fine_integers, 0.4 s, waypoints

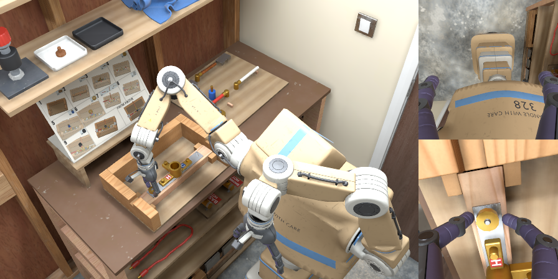R 220 -521 73, 0 1 -100, -18 -98 -1, 36, tips 0 -27 146, 0 26 147. L 280 44 395, 0 0 -100, 0 -100 0, 126, tips 0 75 146, 0 -74 147. Base. Camera 739 390 1446, -46 -50 -74, -71 71 -4
22025,-52118,7327,-31240,2764,-13,3619,0,-2668,14632,0,2611,14671,28016,4418,39525,-31395,2,29,12610,0,7456,14601,0,-7406,14654,0,0,0

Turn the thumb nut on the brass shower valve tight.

21853,-52007,7257,-31237,2803,-5,3657,0,-2659,14634,0,2713,14630,28073,4398,39508,-31407,1,15,12610,0,7456,14601,0,-7406,14654,44,3,2
